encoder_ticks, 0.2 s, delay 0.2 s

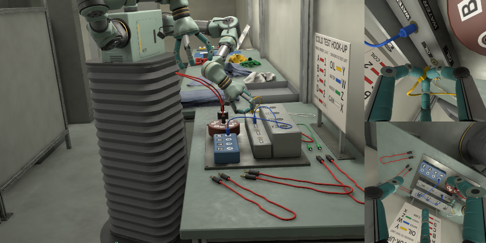R joints 127 54 -113 116 128 -99 -21, 476 -292 366, 26 -4 -97, -32 94 -13, 100, tips 0 -58 147, 50 29 147, -50 29 146. L joints 88 4 -122 96 78 -101 163, 566 43 108, 62 28 -74, -67 -30 -68, 10, tips 0 12 131, 13 -6 132, -12 -6 132. Torso joints 455. Base. Camera 1077 -1469 561, -47 83 -29, 88 47 -8
3495,2667,763,3368,3510,919,1806,100,0,-58,147,50,29,147,-50,29,146,3051,2091,659,3144,2940,898,3901,10,0,12,131,13,-6,132,-12,-6,132,455,0,0,2048

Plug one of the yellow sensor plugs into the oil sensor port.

3495,2666,763,3368,3510,919,1806,100,0,-58,147,50,29,147,-50,29,146,3040,2108,683,3125,2949,946,3838,0,0,12,132,-3,-2,120,5,-4,119,455,0,0,2048
